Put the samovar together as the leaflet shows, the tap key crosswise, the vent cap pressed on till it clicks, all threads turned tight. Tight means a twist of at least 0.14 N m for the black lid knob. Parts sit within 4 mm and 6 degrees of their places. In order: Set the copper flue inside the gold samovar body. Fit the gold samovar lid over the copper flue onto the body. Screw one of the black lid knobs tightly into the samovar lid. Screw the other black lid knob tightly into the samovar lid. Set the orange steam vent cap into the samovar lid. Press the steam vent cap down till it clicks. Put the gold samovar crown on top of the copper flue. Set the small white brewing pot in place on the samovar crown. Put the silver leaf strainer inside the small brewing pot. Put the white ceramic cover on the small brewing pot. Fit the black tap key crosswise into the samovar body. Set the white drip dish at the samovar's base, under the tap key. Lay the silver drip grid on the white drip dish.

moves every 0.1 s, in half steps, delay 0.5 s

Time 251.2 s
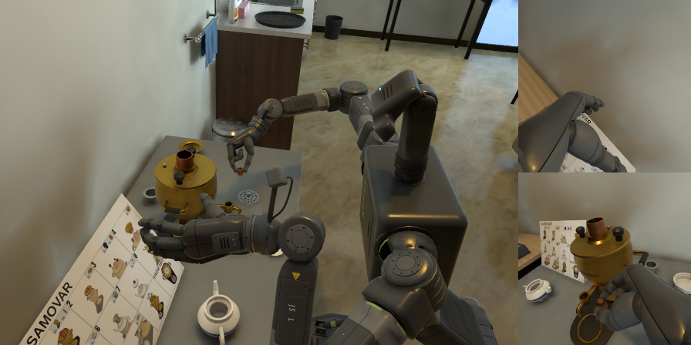C536 R489672495506567426400500492005t515533624i515562625m506545565r490542557l478541552e584640558 L469613373434524572574501567096t515512623i521394624m504394625r487393622l472396602e521668313

R406432478500518502500
R401444467500518502500
R399462455500518500500e412454449
R405490446500518500500
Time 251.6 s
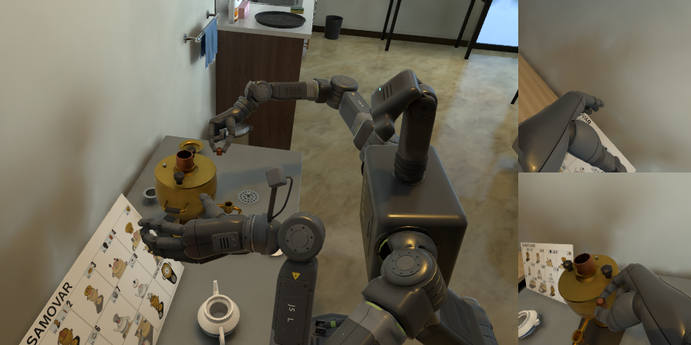C536 R472655495496567426400500506005t515533624i515562625m506545565r490542557l478541552e572634555 L469613373434524572574501567096t515512623i521394624m504394625r487393622l472396602e521668313

R417520444500516500500
R439544449500514502500
R459554459500512502500
R480544473500508502500
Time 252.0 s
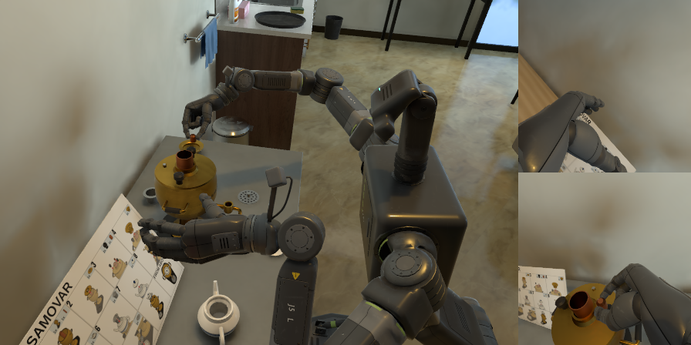C536 R453645489487567427401500517005t515533624i515562625m506545565r490542557l478541552e556626548 L469613373434524572574501568096t515512623i521394624m504394625r487393622l472396602e521668313

R496524489
R501506496500502500500
hold
hold
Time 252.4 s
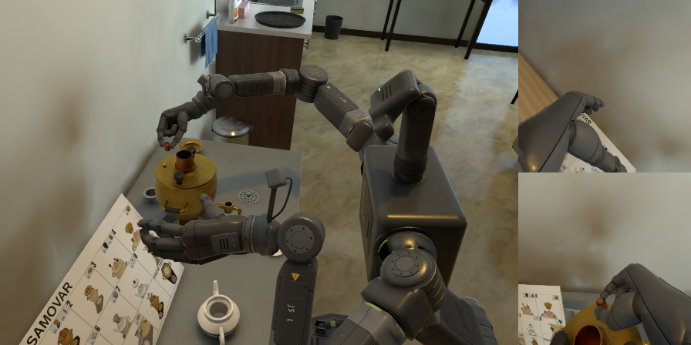C536 R439651480481567428403500526005t515533624i515562625m506545565r490542557l478541552e544624541 L469613373434524572574501567096t515512623i521394624m504394625r487393622l472396602e521668313

R504508501
R508518500
R508524500
R506520499
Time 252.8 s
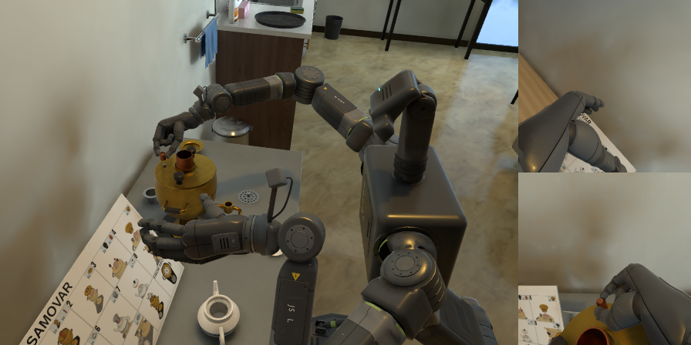C536 R438654478479567429404500528005t515533624i515562625m506545565r490542557l478541552e543624540 L469613373434524572574501567096t515512623i521394624m504394625r487393622l472396602e521668313

R504520499
R502516500
R502510500
hold
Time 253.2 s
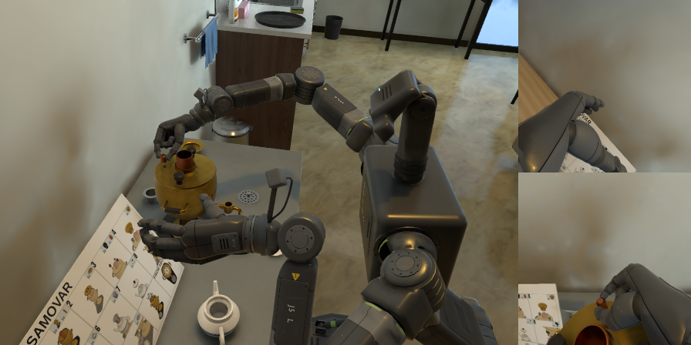C536 R439657478479567429404500528005t515533624i515562625m506545565r490542557l478541552e544625540 L469613373434524572574501567096t515512623i521394624m504394625r487393622l472396602e521668313

hold
hold
hold
hold
